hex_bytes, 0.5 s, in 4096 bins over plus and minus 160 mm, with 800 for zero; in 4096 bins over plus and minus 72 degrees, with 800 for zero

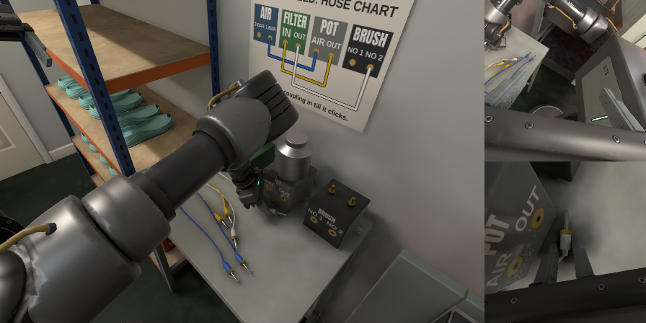R 88 616 495, 52 85 -8, -16 1 -99, 22. L -409 169 458, 65 50 -57, -53 -24 -81, 110. Camera 631, 1 66 75, 100 -2 0

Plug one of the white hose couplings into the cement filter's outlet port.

86E7FF843800800800CD2800800800800800800000
